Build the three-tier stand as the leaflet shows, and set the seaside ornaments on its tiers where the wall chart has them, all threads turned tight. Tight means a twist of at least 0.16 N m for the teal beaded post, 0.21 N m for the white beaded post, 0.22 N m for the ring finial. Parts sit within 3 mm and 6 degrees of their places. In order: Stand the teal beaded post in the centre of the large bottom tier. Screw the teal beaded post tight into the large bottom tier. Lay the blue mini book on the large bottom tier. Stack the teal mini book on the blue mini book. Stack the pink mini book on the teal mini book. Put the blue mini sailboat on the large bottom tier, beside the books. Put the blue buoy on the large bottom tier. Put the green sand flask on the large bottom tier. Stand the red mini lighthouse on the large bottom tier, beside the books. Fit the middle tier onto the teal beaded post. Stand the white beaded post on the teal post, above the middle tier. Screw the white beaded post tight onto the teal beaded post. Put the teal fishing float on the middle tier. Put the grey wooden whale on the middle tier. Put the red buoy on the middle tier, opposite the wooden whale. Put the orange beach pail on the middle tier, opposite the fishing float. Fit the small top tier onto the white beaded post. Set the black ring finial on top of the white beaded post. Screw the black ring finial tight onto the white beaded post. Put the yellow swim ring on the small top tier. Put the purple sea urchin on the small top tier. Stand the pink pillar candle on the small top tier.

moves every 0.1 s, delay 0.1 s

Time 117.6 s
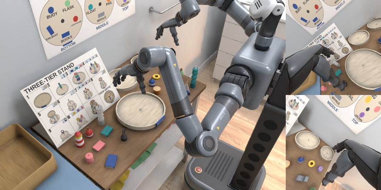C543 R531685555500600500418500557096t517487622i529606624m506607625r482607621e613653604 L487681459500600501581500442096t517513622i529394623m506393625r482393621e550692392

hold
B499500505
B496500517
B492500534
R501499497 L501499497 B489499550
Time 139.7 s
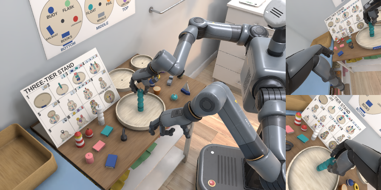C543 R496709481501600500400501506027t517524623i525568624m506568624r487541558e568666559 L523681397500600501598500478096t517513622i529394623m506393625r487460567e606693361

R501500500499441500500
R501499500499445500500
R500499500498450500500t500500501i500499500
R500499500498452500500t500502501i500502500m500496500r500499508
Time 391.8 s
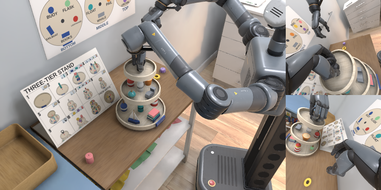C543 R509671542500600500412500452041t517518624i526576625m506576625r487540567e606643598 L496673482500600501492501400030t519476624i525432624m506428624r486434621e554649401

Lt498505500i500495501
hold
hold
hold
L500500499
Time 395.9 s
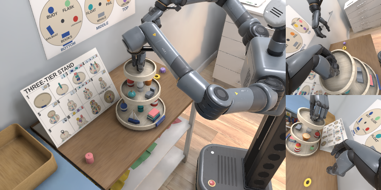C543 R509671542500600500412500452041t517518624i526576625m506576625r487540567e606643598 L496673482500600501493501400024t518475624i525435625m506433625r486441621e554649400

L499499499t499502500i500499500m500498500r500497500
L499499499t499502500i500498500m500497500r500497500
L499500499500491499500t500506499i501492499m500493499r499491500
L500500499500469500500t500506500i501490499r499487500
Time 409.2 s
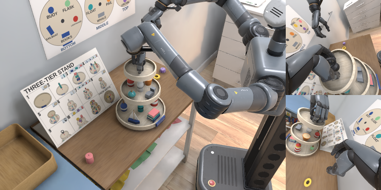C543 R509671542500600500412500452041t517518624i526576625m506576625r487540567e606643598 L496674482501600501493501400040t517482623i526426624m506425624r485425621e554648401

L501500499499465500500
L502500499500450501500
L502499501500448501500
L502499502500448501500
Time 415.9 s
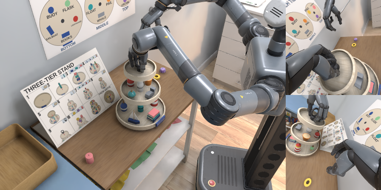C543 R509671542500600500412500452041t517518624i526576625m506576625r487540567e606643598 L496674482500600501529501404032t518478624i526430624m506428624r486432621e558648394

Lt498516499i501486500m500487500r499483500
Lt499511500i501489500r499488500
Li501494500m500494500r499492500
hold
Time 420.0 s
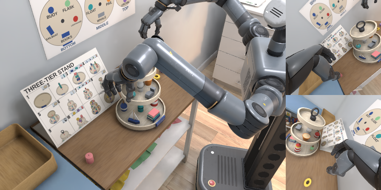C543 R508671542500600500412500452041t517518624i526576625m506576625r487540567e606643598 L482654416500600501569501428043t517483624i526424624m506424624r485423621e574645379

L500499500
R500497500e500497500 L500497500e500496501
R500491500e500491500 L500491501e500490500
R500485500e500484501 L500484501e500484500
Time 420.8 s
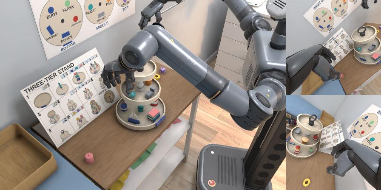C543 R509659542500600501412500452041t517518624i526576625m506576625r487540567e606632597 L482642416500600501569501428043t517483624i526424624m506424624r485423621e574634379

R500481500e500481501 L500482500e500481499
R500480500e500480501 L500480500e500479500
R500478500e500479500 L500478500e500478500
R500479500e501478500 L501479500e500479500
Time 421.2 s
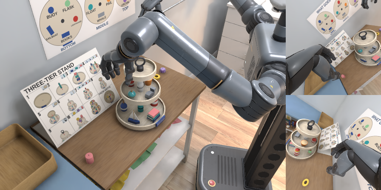C543 R508650542500600500412500452041t517518624i526576625m506576625r487540567e606623597 L481633416500600501569501428043t517483624i526424624m506424624r485423621e574625379

R500480500e501479500 L500480500e500480500
R500479500e501480500 L500480500e500480500
R500481500e500481501 L500481500e500480500
R500480500e500480501 L500480500e500480500
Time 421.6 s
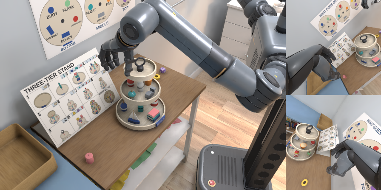C543 R508641542500600500412500452041t517518624i526576625m506576625r487540567e606614597 L481624416500600501569501428043t517483624i526424624m506424624r485423621e574616379

R500480500e501479501 L500479500e500479500
R501482500e501479501 L501482500e501479499
R501488500e502484502 L501488500e502483498
Re501492501 L500494500
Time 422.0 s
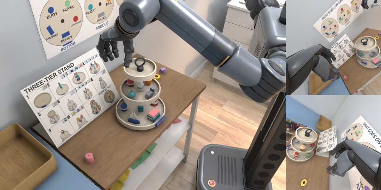C543 R509634542500600500412500452041t517518624i526576625m506576625r487540567e606606598 L482617416500600501569501428043t517483624i526424624m506424624r485423621e574607379

R500499500
hold
hold
R500499500
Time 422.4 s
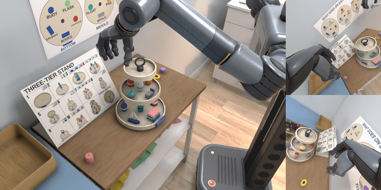C543 R508634542500600500412500452041t517518624i526576625m506576625r487540567e606605598 L481617416500600501569501428043t517483624i526424624m506424624r485423621e574607379

L501500501500499500500t500502500i500498500m500497500r500498500
L503505509500491500500t500506500i501494500m500494500r500494500
L505510518500481500500
L506514524500474500500
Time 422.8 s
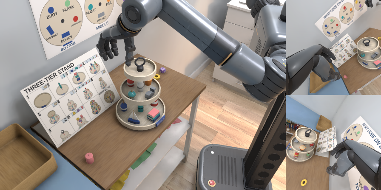C543 R508634542500600500412500452041t517518624i526576625m506576625r487540567e606605598 L483620421500600501582500443053t517488624i527418624m506419625r484418621e577607377

L507515528500470500500r500499500
L507516530500469500500
L507516530500469501500
L507517529500469500500
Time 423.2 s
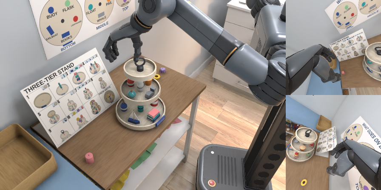C543 R509634542500600500412500452041t517518624i526576625m506576625r487540567e606605598 L486627434500600500599500485054t517489624i527418624m506418625r484418621e578608376

L507517529501469500500
L506517530501469500500e480496517
L506517529500469500500e477494522
L507516529500469500500
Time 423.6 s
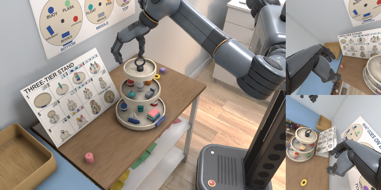C543 R508634542500600501412500452041t517518624i526576625m506576625r487540567e606605598 L488634445501600501597499526054t517489624i527418624m506418625r484418621e570606382

L507516530500469500500
L507517529500469500500
L506517529500469500500
L506517529500469500500e480489542
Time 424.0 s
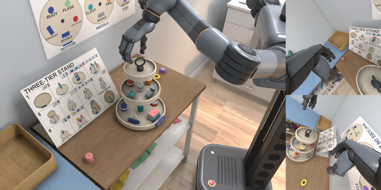C543 R508634542500600501412500452041t517518624i526576625m506576625r487540567e606605598 L491641457500600501574499567054t517489624i527418624m506418625r484418621e558606397

L507517530500469500500e486480546
L508515530500469500500e491478549
L508516529500469500500e494480552
L507516528500470500500e498482554
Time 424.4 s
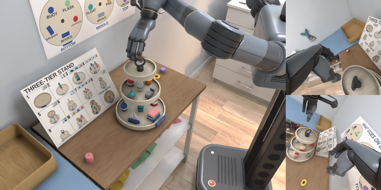C543 R509634542500600501412500452041t517518624i526576625m506576625r487540567e606605598 L494649470500600501535499594054t517489624i527418624m506418625r484418621e553597418

L506516528500470500500e500488554
L505514524500474500500e502493549
L505512519500479500500e504496540
L503514511500488500500e504497526
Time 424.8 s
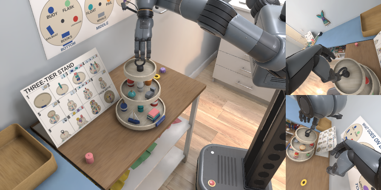C543 R508634543500600500412500452041t517518624i526576625m506576625r487540567e606605598 L497656482500600500493500600054t517489624i527418624m506418625r484418621e554594439

L501518504e503498514
L501520499e503498508
L500518499e503498508
L500510499e502498505
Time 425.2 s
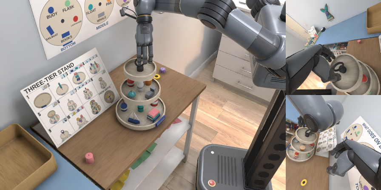C543 R508634542500600501412500452041t517518624i526576625m506576625r487540567e606605598 L497663482500600500492500600054t517489624i527418624m506418625r484418621e555593444

hold
L500500500
hold
Lt500498500i500502500m500502500r500502500
Lt500492500i499508500m500508500r501508500
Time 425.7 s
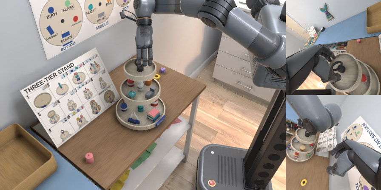C543 R509634542500600500412500452041t517518624i526576625m506576625r487540567e606605598 L497664482500600500492500600054t517489624i527418624m506418625r484418621e556593445

L500500500500501500500t500488500i499512500m500512500r501512500
L500500500500512500500t500489500i499512500m500512500r501512500
L500499499501525500500t500489500i499511500m500512500r501512500
L501499498501532500500t500489500i499510500m500505500r500505500
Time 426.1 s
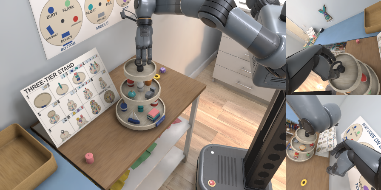C543 R508634542500600500412500452041t517518624i526576625m506576625r487540567e606605598 L496664482500600501505499600030t517477624i526431625m506431625r485431621e556590441

L501499497500533500500t500496500i500505500m500505500r500505500e508486477
L500500498500532500500t500495500i500503500m500504500r500504500
L499500499500532500500t501495498i500502499m500503499r501506500
L499500499500532500500t501489497i500505499m500503499r501506500
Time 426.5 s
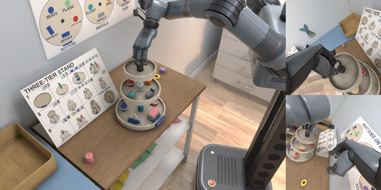C543 R509634542500600500412500452041t517518624i526576625m506576625r487540567e606605598 L497664481501600501552499585016t517470624i525438625m506438625r486438621e560586430

L499500498501532500500t501490496i500506498e508494470
L499499498501532500500t500492497
L499499499501533501500
L499499499501533501500t499495499m500501500r500501500
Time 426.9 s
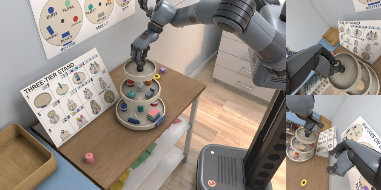C543 R508634542500600500412500452041t517518624i526576625m506576625r487540567e606605598 L496664481501600501586499550006t518463622i525442623m506440624r487443621e562585417

L498498499500532500500i500503500e508504469
L498498499500532500500
L498499499501532500500t500497500m500501500r500502500
L498499499501532500500t500499500i500502500e507509474
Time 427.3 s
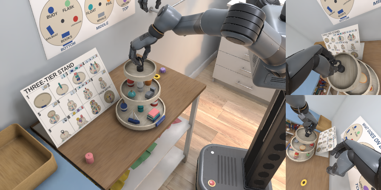C543 R508634542500600500412500452041t517518624i526576625m506576625r487540567e606605598 L496664481501600500600499503004t518462622i524442624m506441624r487444621e565588404

L498499499501532500500t499500500i500501500
L498499500501532500500t499501500r500501500
L497499500501532500500r500501500
L498499501500533500500t499501501i500501500m500499501
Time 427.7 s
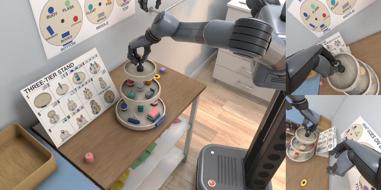C543 R508634542500600500412500452041t517518624i526576625m506576625r487540567e606605598 L495664481501600501590500455006t518464623i525441625m506442624r487446621e567592396

L498499501500533500500
L499499501500532500500t498500500i500501500
L499500501500533500500i500501500
L499500501500534500500
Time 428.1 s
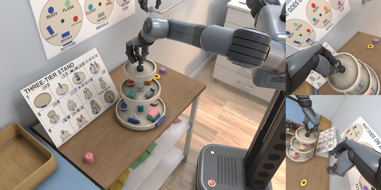C543 R508634542500600500412500452041t517518624i526576625m506576625r487540567e606605598 L494664481500600501559500419010t519467624i525440625m506441625r487446621e564598394

L500500501500534500500e485518506
L500500501500533499500i500501499
L500500502500532499500
L501500501500522500500t495499500i500500499m500498500r499493500
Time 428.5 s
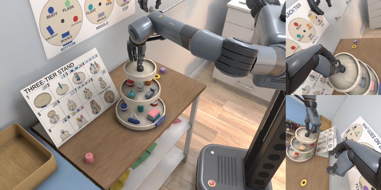C543 R508634542500600500412500452041t517518624i526576625m506576625r487540567e606605598 L494664482501600501508501400012t523468624i525439625m506441625r487446621e557606398

hold
hold
L502500500500498500500
L502500501500493500500t493501499i500499500m500498500r500497500
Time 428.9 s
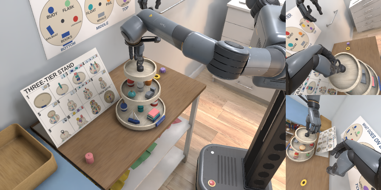C543 R508634542500600500412500452041t517518624i526576625m506576625r487540567e606605598 L494664482500600501503501400013t524468624i525438625m506439625r486439621e557607398

L502500500500488500500t495505500i500496500m500495500r499494500
L502499500500484500500t494507500i501493500m500493500r499492500e509489494
L501497500500481500500t494507500i501492500m500494500
L501495499500479500500t495505499i501494500
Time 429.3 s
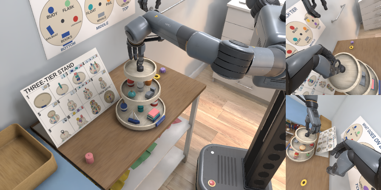C543 R508634542500600500412500452041t517518624i526576625m506576625r487540567e606605598 L494664482501600501523501403023t519473624i525433625m506433625r486432621e560603396

L501487499500483500500t498502499i500498500
L500479499500489500500e510486498
L500484499500494500500t501500500i500501500
hold
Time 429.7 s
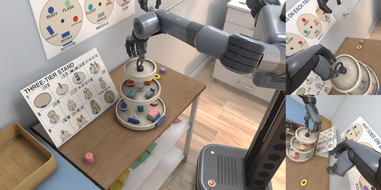C543 R509634542500600500412500452041t517518624i526576625m506576625r487540567e606605598 L494657481501600501544501410029t516476623i526430625m506431625r485431621e564598395

L500500500
hold
L500500500500499500500t500501500i500499500m500498500r500498500
L500499500500490501500
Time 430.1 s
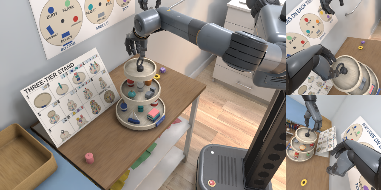C543 R508634542500600500412500452041t517518624i526576625m506576625r487540567e606605598 L494657481501600501544500410029t517476623i526431625m506431625r485431621e564598395

L501499499500480501500m500499500r500499500
L502501499500476500500
L501505500500478500500e507486504
L500510500500486500500
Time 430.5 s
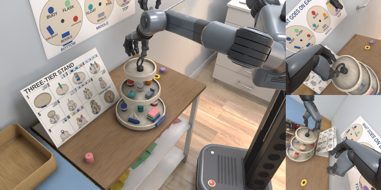C543 R509634542500600500412500452041t517518624i526576625m506576625r487540567e606605598 L495658481501600501570500429031t517477623i526430625m506429625r485429621e568592395

L500514500
L500514500
L500511499t500498500i500503500m500503500r500503500
Lt500495500i500505500m500505500r500505500
